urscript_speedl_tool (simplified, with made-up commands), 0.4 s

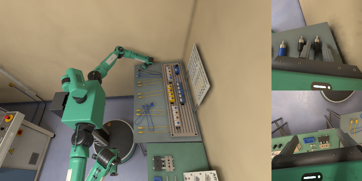R -229 925 98, 0 100 0, 0 0 100, 110. L -99 1278 1190, -62 73 30, 43 0 90, 32. Base. Camera 1298, -10 83 55, 99 12 0

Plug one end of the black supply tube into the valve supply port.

right: speedl(in_tool([0.000, 0.000, 0.000, 0.00, 0.00, 0.00]), a=5)
right: rq_move(0)
left: speedl(in_tool([-0.003, -0.002, 0.004, 0.00, 0.01, 0.00]), a=5)
left: rq_move(254)
set_base([0.000, 0.000, 0.000])
